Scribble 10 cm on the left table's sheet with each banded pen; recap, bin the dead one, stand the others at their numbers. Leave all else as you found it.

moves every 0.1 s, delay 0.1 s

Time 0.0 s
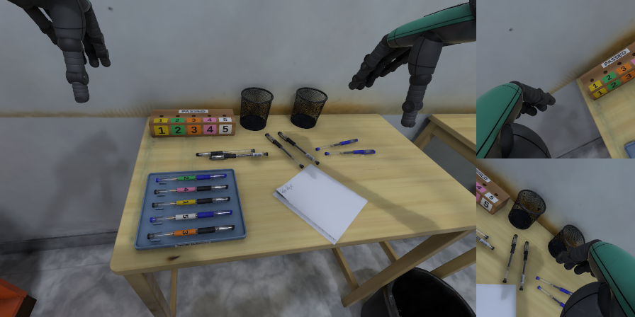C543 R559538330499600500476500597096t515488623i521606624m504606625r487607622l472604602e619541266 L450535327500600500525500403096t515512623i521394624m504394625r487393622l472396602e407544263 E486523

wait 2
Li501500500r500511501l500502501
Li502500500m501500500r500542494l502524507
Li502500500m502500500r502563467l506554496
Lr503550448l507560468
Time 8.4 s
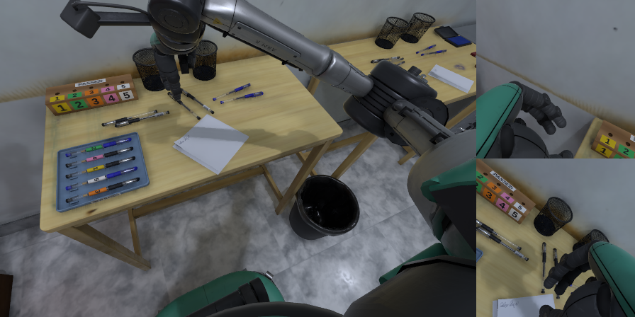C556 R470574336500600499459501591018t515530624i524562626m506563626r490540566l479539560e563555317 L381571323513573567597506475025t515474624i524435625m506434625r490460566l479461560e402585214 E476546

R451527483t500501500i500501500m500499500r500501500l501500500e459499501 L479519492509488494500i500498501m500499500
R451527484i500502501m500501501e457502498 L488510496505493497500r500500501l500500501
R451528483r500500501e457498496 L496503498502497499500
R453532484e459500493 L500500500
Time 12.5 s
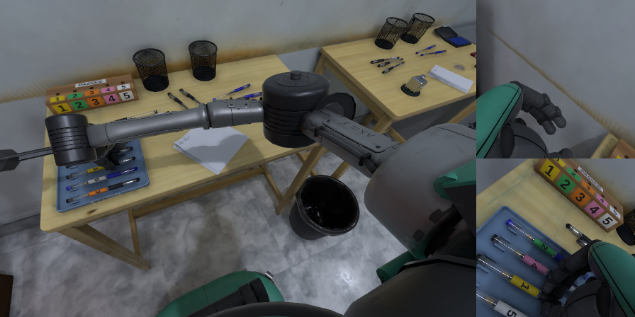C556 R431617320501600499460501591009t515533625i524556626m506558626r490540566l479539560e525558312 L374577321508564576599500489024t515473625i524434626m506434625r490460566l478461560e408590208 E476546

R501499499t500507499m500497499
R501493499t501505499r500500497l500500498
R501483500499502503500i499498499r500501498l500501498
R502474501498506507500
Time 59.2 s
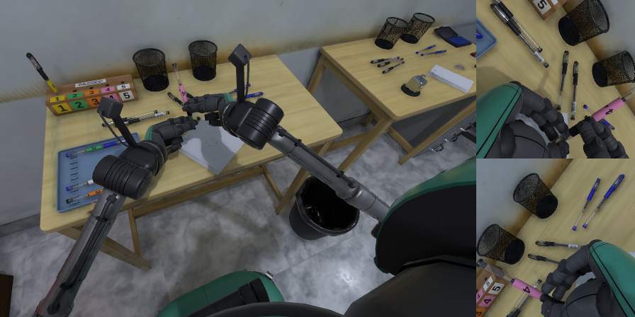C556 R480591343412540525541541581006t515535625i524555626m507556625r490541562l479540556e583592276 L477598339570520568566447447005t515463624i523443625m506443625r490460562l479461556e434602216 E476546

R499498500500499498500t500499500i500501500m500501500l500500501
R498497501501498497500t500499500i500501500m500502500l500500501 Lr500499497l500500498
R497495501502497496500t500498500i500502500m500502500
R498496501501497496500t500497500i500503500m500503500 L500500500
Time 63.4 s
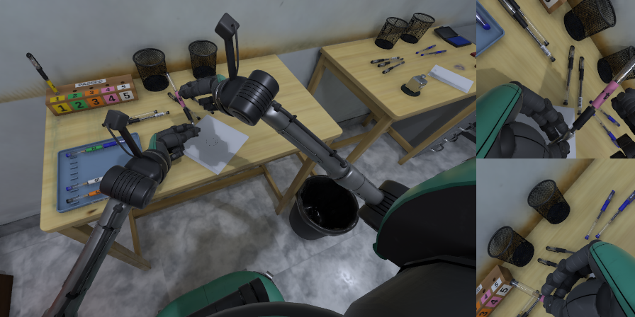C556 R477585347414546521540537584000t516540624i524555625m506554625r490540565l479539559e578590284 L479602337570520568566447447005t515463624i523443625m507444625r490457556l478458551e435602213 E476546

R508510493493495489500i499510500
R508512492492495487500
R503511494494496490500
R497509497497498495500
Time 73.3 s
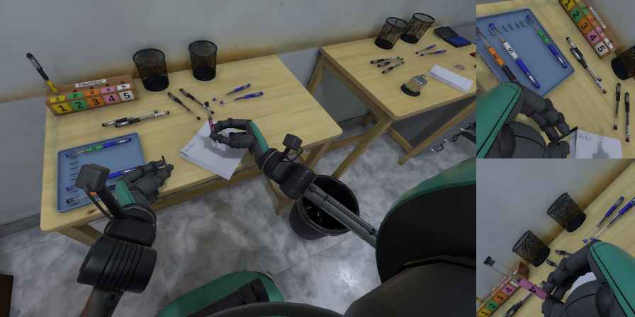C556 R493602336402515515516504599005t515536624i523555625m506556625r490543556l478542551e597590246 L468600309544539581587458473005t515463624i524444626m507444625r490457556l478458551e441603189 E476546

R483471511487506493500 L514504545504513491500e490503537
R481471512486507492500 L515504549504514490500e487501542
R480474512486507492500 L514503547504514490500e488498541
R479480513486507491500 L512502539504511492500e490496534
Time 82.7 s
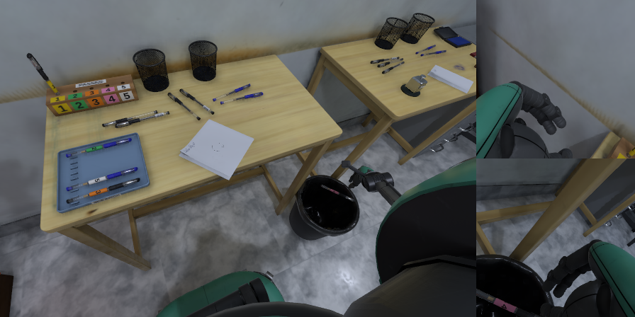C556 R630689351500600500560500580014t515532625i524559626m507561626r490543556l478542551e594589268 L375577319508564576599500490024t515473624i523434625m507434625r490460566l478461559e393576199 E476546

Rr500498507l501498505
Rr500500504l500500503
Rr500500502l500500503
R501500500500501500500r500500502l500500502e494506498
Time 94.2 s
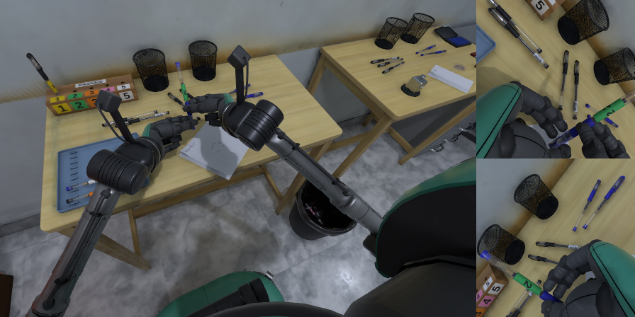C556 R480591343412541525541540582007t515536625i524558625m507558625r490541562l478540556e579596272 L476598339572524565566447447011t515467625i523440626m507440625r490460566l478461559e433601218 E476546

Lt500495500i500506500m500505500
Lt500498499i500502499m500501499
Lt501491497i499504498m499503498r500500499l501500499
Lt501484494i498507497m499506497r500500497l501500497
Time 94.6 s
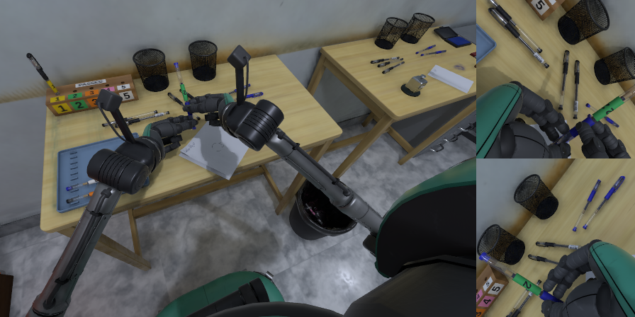C556 R480591343412541525541540582007t515536625i524558625m507558625r490541562l478540556e580595272 L477598339572525565567447447007t515465625i524443626m507443625r490460566l478461559e433601218 E476546

Lt502480492i498510496m499508496
Lt502482493r500500497l501500497
Lm500509496r500500497
Rt500503499 Ll500500498
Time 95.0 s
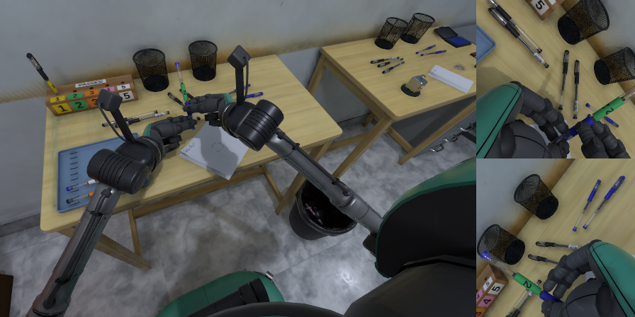C556 R480591343412541525541540582007t515536625i524558625m507558625r490541562l478540556e579595272 L477598339572525565567447447005t515463624i524443625m506443625r490460562l479461556e433601218 E476546

R500499500499500500500t500501500i500499500m500499500 Lr500500497l500500498
R499499501498500499500t500499500i500501500m500501500
R497498503497500498500t500499500i500502500m500502500 Lr500499497l500499498
R496497505496499498500t500498500i500503500m500503500
R497497504497499498500t500497500i500503500m500503500
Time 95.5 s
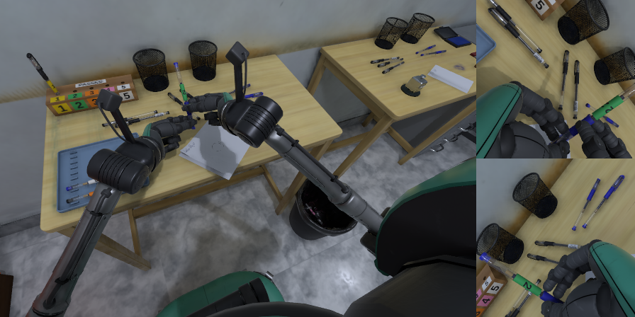C556 R479591344413542524542541581009t515535625i524559625m507559625r490541562l478540556e578595274 L477598339572525565567447447005t516463624i524443625m507444625r490460559l479460553e433601218 E476546

R499498502498500499500t500493500i500506500m500505500r500500501l500500501 Lr500499498l500499498
Rt500495499i500504500r500500502l500500502
Ri500502500r500499503
Rt501506500i500498501m500497501r500499503l501499503 Lr499499499l500499500
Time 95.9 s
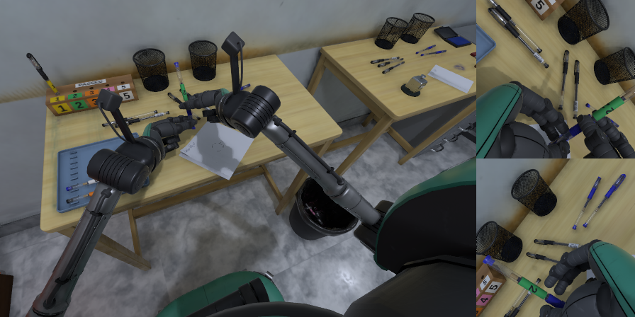C556 R478591345413545522542543580020t514529625i524565625m507564625r490541563l478540557e576595276 L477598339572525565566447447005t516463624i524443625m507444625r490459557l478459551e433601218 E476546

Rt501506500i500496500m500496500
R500499499i500495500m500495500
Rt500505500i500494500m500494500
R500499500
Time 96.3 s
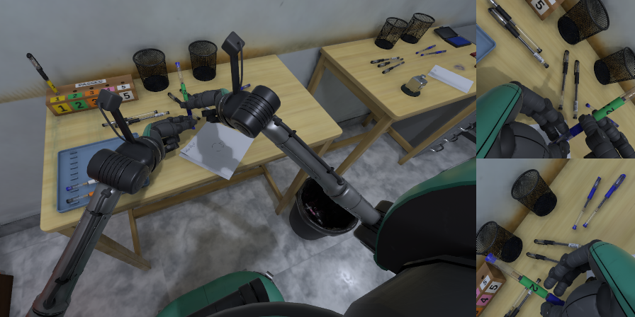C556 R478590345413544522542543580012t515534624i524561625m507561625r490540566l479539560e576595276 L477598339572525565566447447005t516463624i524443625m507444625r490458556l478458551e433601218 E476546

Rt500501500i500495500
Rt500499499i500494499m499500499
Rt500507498i499498499m499496498
Rt501516495i499497498m499494497r500500498l500500498
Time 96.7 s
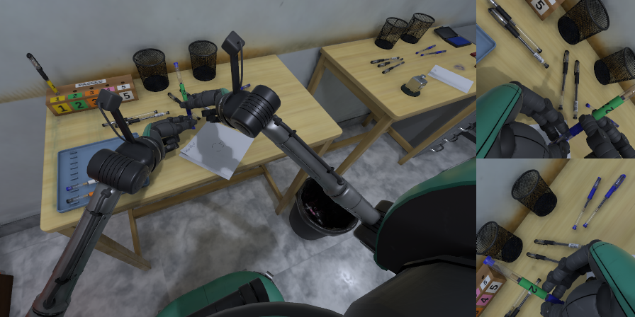C556 R478590345413544522542543580009t515533625i524556626m507558626r490540566l479539560e576595276 L477598339572525565567447447005t516463624i524443625m507444625r490458556l478458551e433601218 E476546

Rt502522492i498494497m500491496r500500497
Rt502521493i498491497m500490496r500500497l501500497
Rr500500497
Rt502519493r500500497l501501497
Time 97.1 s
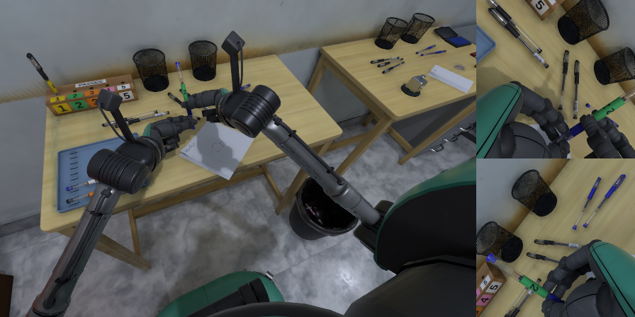C556 R478590345413544522542543580005t515537624i524557625m507557625r490540563l479539557e576595276 L477598339572525565567447447005t516463624i524443625m507444625r490458556l478458551e433601218 E476546

Rm498490495r500500497
hold
Rr500501497l500500498
R500499500 L500501499
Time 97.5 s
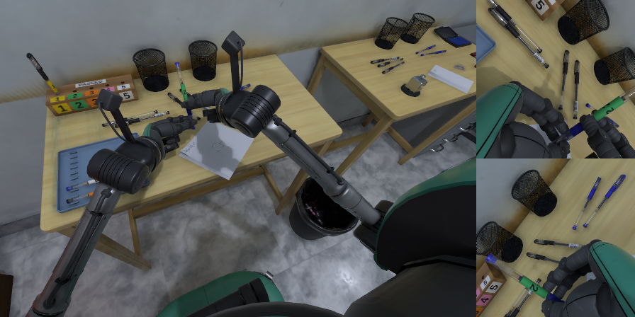C556 R478590345413544522542543580005t515537625i523557626m506557625r490540560l479540554e576595276 L477598339572525565567447447005t516463624i524443625m507444625r490458556l478458551e433601218 E476546

R499498501 L500502499
R499496502r500501498l500501498 L501503498
R499495503 L501504497
R499492504501500501500 L502506496
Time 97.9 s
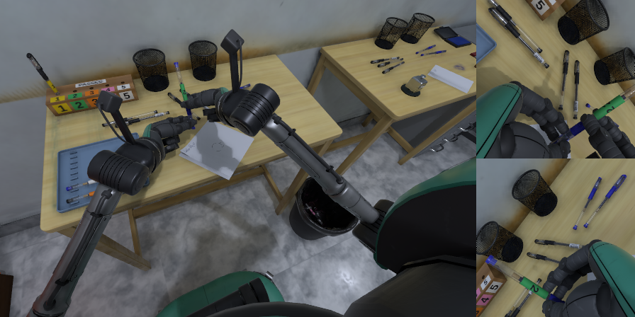C556 R478590345413545522542543580005t514537624i523556625m505557625r490541557l479541552e576595277 L477598339572524565567448447005t516463624i524443625m507444625r490458556l478458551e433601218 E476546

R498492505r499501499l500501499 L501505496
R497490506 L501505495
R497490507 L502505496
R498493504 L502504497
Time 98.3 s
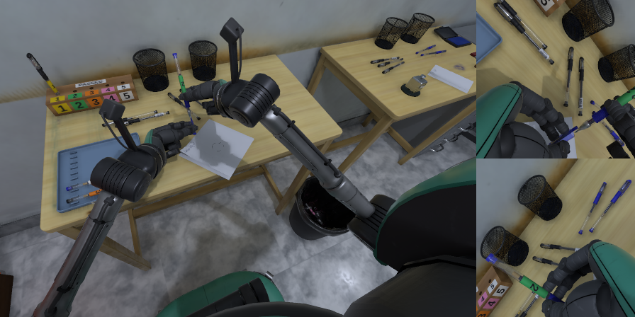C556 R477586347413544522542543580005t515537624i523557626m505557625r490542556l478542551e574595279 L477601337572525565567447447005t516463624i524443625m507444625r490458556l478458551e434602215 E476546

hold
R500499500
hold
R501500500501500500500 L499499498500499500500
R508500498505498502500 L497498488499497502500
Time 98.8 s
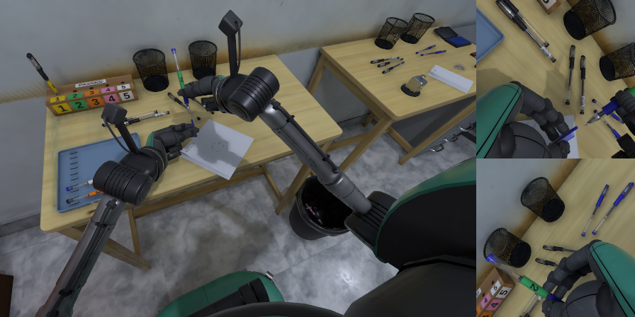C556 R477585348413544522542543580005t515537624i523557626m505557625r490542556l478542551e572595280 L478602336572525565567447447005t516463624i524443625m507444625r490458556l478458551e434602214 E476546

R516501495509496503500e532495484 L496498475498493504500
R523501492513494505500 L495497460498489506500
R525502490516493506500 L494497449498487508500e512503457
R526507489517493506500 L492496445497485508500e511500453
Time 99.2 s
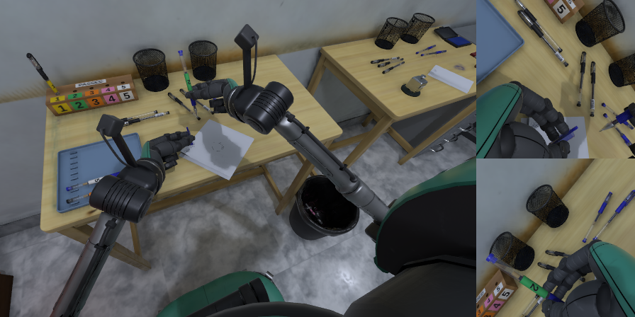C556 R482585347410538522536535586005t515537624i523557626m505557625r490542556l478542551e583593274 L476601327564530571573450454005t516463624i524443625m507444625r490458556l478458551e437603206 E476546

R526513490516493506500 L492496447497485508500e512497455
R527521490516492507500 L494497456498488507500
R527529489516492507500 L495498468498491505500
R527534489516493506500 L497499483499495503500
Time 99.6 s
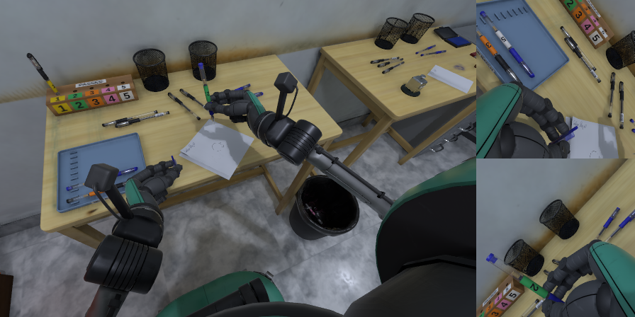C556 R493590343405524519523517596005t515537624i523557626m505557625r490542556l478542551e599587259 L472600306546539580586458471005t516463624i524443625m507444625r490458556l478458551e441602188 E476546

R525535490515494505500
R517532494510497504500 L500500499
R508525497
R502514499501500501500
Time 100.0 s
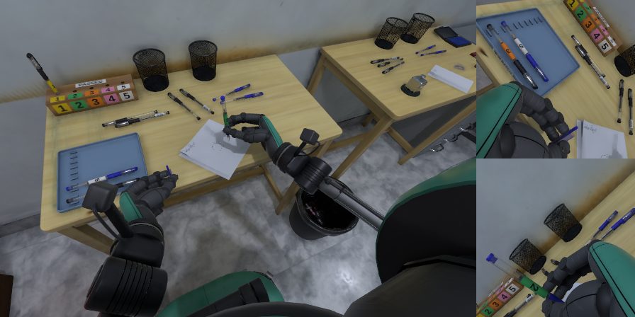C556 R502603338402514514514499599005t515537624i523557626m505557625r490542556l478542551e601586246 L472600302541540582588460475005t516463624i524443625m507444625r490458556l478458551e442602184 E476546

hold
Lt500483494r500499500
Rt502518493m500489494r500501500
hold
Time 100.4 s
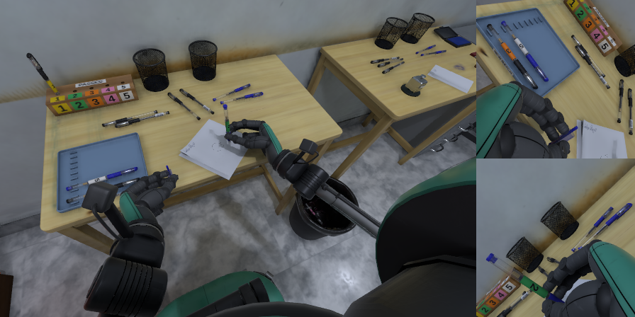C556 R503607338402513514514498599005t515537624i523557626m505557625r490542556l478542551e600587245 L472600302541540582588460475005t515463624i524443625m507444625r490458556l478458551e443602184 E476546

hold
R502501499
R508503498500499500500
R513504500
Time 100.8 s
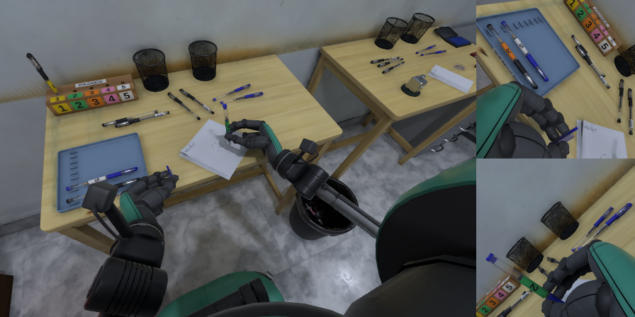C556 R503607338402513514514498599005t515537624i523557626m506557625r490543556l478542551e600587245 L472600302541540582588460475005t515463624i524444625m507444625r490457556l478458551e443602184 E476546

R516502506
R513501512 Lt502482494m498509495
R507501517
R499500518
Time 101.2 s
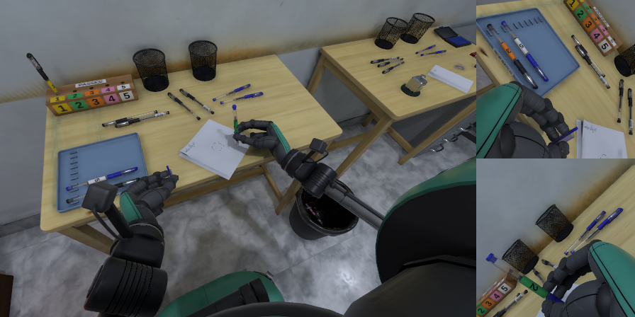C556 R508608340402513513513498599005t515537624i523557626m506557625r490543556l478542551e603584246 L472600302541540582588460475005t515463624i524444625m507444625r490457556l478458551e442602184 E476546

R492500516
R487500511
R483500504
R483501496
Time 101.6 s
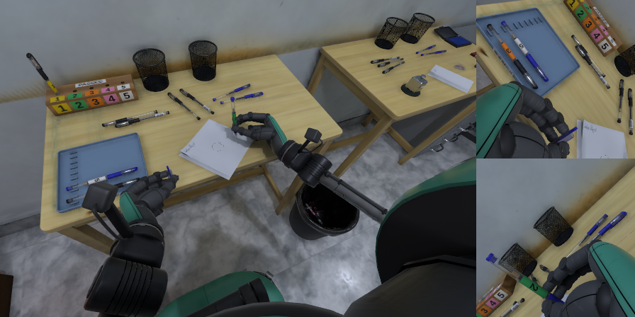C556 R506608347402513513513498599005t515537624i523557626m506557625r490543556l478542551e601586253 L472600302541541582588460475005t515464624i524444625m505444625r490457556l478458551e443602184 E476546

R486501489
R493500485
R500501483
R507500485
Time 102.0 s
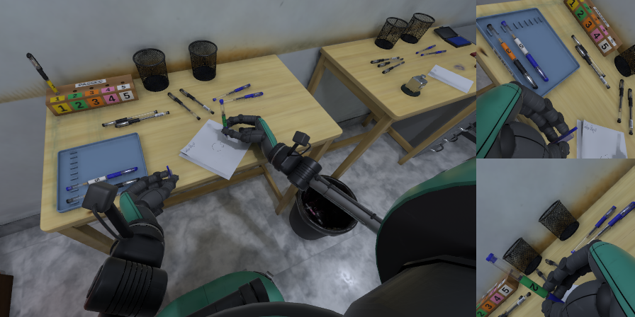C556 R500609343402513513513498599005t515537624i523557626m506557625r490543556l478542551e598589250 L472600302541540582588460475005t515464624i524444625m505444625r490457556l478458551e443602184 E476546

R512500489
R515500495
R515500502
R512500509
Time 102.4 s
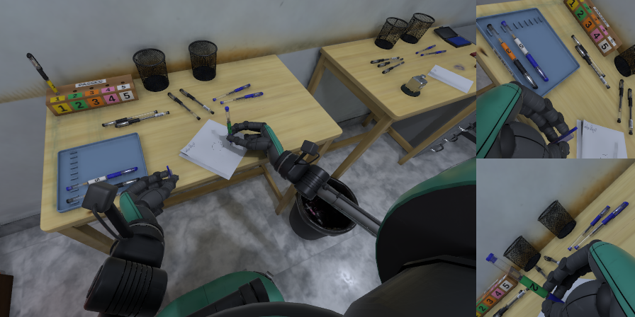C556 R505609339402513514513498599005t515537624i523557626m506557625r490543556l478542551e601586245 L472600302541540582588460475005t515464624i524444625m505444625r490457556l478458551e442602184 E476546

R508501514
R502501515
R495500514
R490500511
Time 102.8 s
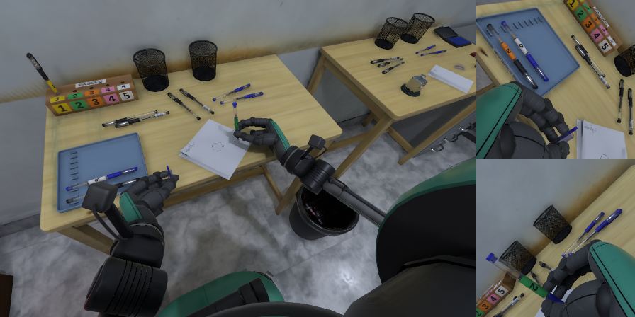C556 R508609343402513513513498599005t515537624i523557626m506556625r490543556l478542551e603585249 L472600302541540582588460475005t515464624i524444625m505444625r490457556l478458551e442602184 E476546

R486500505t500518494
R486500498
R487500492
R492501489
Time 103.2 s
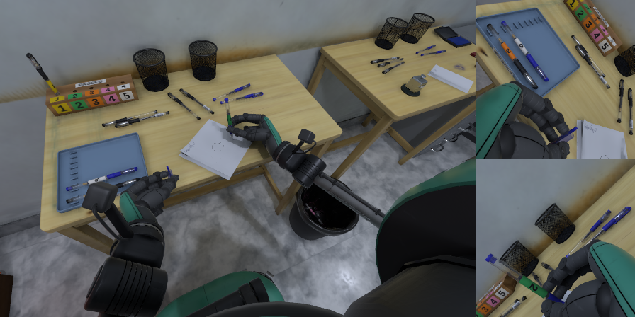C556 R503609346402513513513498599005t515536625i523557626m506556625r490543556l478542551e599587252 L472600302541541582588460475005t515464624i524444625m505444625r490457556l478458551e443602184 E476546

R498501486
R504500487
R510500489 Lt502482493m500508496
R513501495
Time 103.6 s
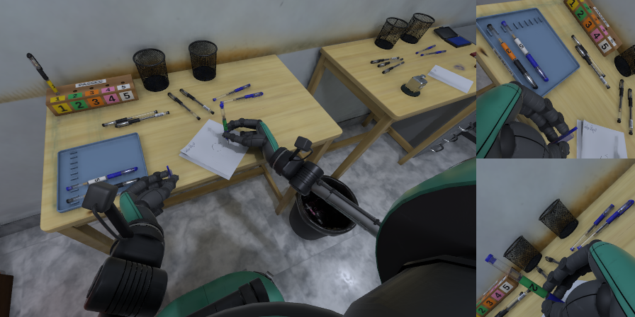C556 R502609341402513513513498599005t515537625i523557626m506556625r490543556l478542551e599588248 L472600302541540582588460475005t515464624i524444625m505444625r490457556l478458551e443602184 E476546

R514500500
R511498506
R508495510
R504492512
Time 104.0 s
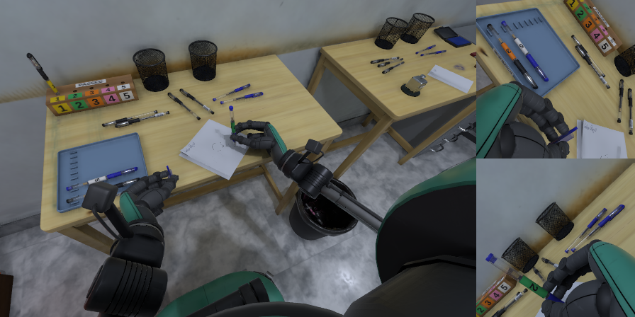C556 R507609340402513513513498599005t515536625i523557626m506556625r490543556l478542551e602585247 L472600302541540582588460475005t515463624i524444625m506444625r490457556l478458551e442602184 E476546

R500489510
R498490506
R499494502
hold
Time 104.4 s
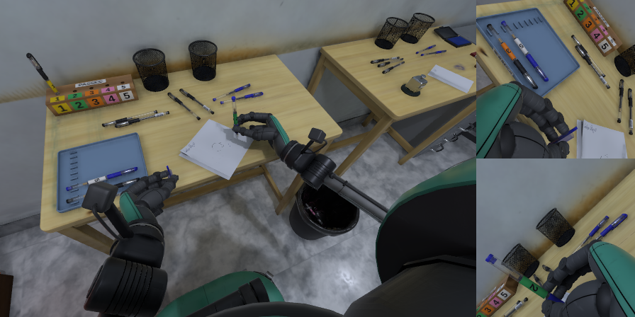C556 R507605344402513513513498599005t515536625i523557626m506556625r490543556l478542551e604584251 L472600302541540582588460475005t515463624i524444625m506444625r490457556l478458551e442602184 E476546

R500499500
hold
R497500497
R492501491
R489503487501501501500
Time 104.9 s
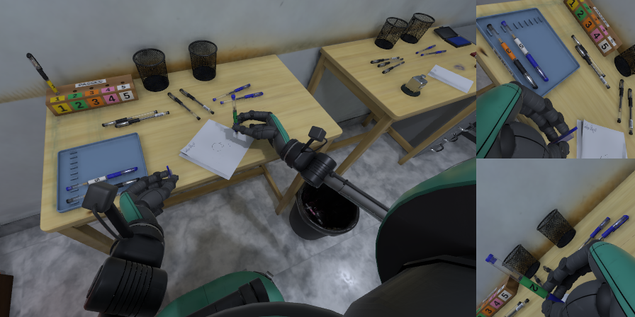C556 R507605344402513513513498599005t515536625i523557626m506556625r490543556l478542551e603584250 L472600302541540582588460475005t515463624i524444625m506444625r490457556l478458551e442602184 E476546

R490505487
R493505491
hold
R499501499
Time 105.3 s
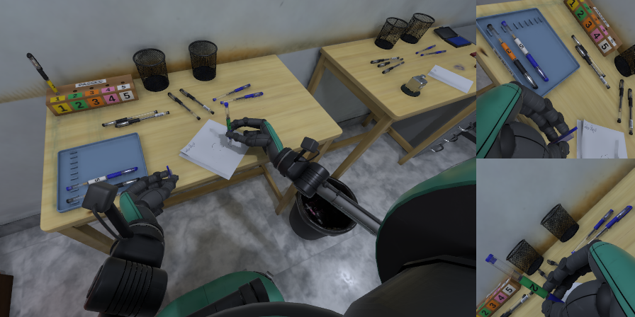C556 R503606339402512514514498599005t515536625i523557626m506556625r490543556l478542551e600587246 L472600302541540582588460475005t515463624i524444625m506444625r490457556l478458551e443602184 E476546

hold
hold
hold
R503501500
R509505499499500499500
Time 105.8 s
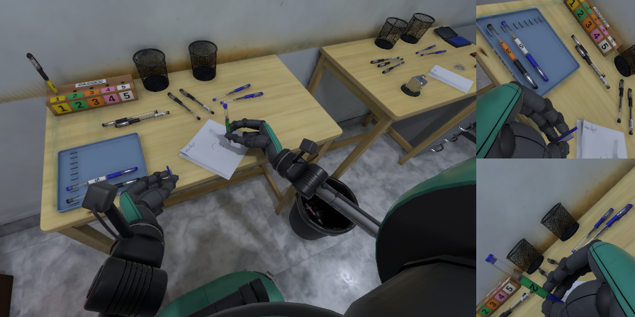C556 R503607339402512514514498599005t515536625i523557626m506556625r490543556l478542551e600587245 L472600302541540582588460475005t515463624i524444625m506444625r490457556l478458551e443602184 E476546

R514507501
R516505505
R513501512
R507499517500499500500
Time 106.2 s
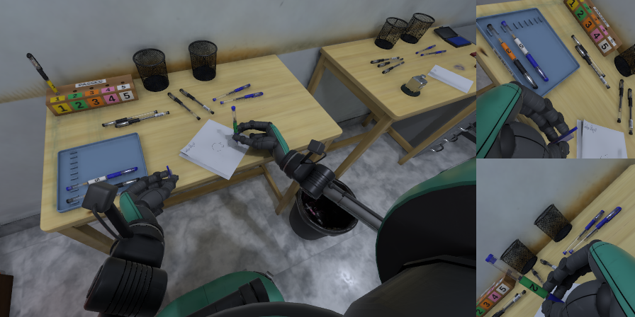C556 R508609340402513514514498599005t515536625i523557626m506556625r490543556l478542551e602585246 L472600302541540582588460475005t515463624i524444625m506444625r490457556l478458551e442602184 E476546

R500499518
R492500516
R487501511
R483501504
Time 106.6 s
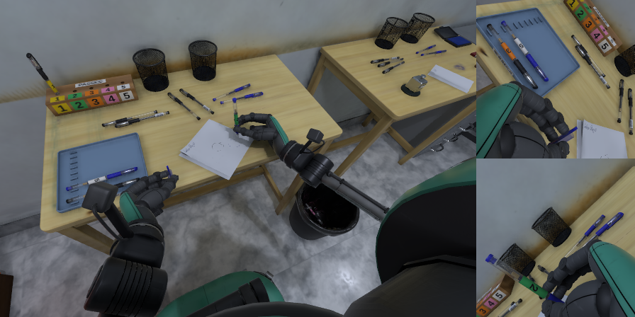C556 R507609347402513513513498599005t515536625i523557626m506556625r490543556l478542551e603584253 L472600302541541582588460475005t515463624i524444625m506444625r490457556l478458551e442602184 E476546

R484500496
R486500489
R492500485
R499500483 Li498510496m500508497
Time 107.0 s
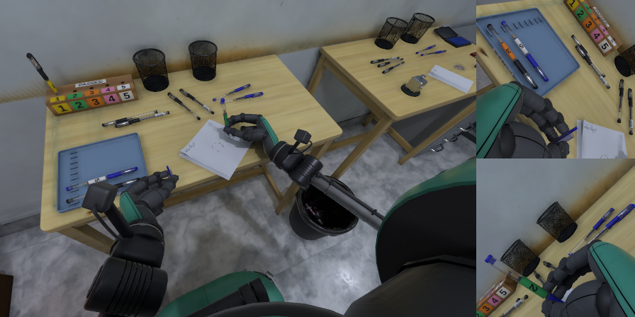C556 R501609345402513513513498599005t515536625i523557626m506556625r490543556l478542551e599588253 L472600302541540582588460475005t515463624i524444625m506444625r490457556l478458551e443602184 E476546

R507501485
R513501489
R515500495
R516500502
